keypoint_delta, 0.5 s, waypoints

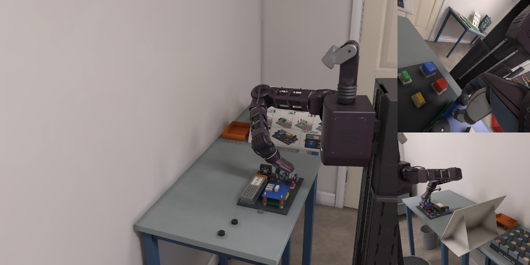R 303 928 1545, 0 100 0, 98 0 -17, 20, tips 14 19 104, 14 66 105, 6 37 62, -8 34 55, -18 33 49. Base. Camera 992, -2 41 91, 100 5 0

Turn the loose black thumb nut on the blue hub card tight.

R515500477502500497494500499t500500500i499492500m500500500r500500500l500500499 B500500500
